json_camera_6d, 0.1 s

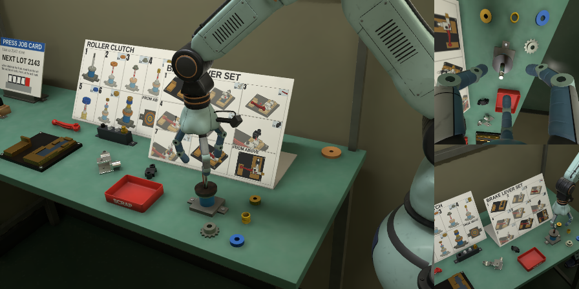R -34 37 1054, 7 86 50, -76 37 -54, 73, tips 0 -45 147, 39 23 147, -38 23 146. Base. Camera 714, -7 -86 -50
{"arm": {"position": [-0.034, 0.037, 1.054], "rotation": [0.651, 0.343, -0.677, -0.756, 0.375, -0.537], "gripper": 0.073, "thumb": [0.000, -0.045, 0.147], "index": [0.039, 0.023, 0.147], "middle": [-0.038, 0.023, 0.146]}, "base": [0.000, 0.000, 0.000]}

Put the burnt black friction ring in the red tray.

{"arm": {"position": [-0.033, 0.059, 1.080], "rotation": [0.632, 0.355, -0.689, -0.772, 0.369, -0.517], "gripper": 0.074, "thumb": [0.000, -0.045, 0.147], "index": [0.039, 0.023, 0.147], "middle": [-0.039, 0.023, 0.146]}, "base": [0.000, 0.000, 0.000]}
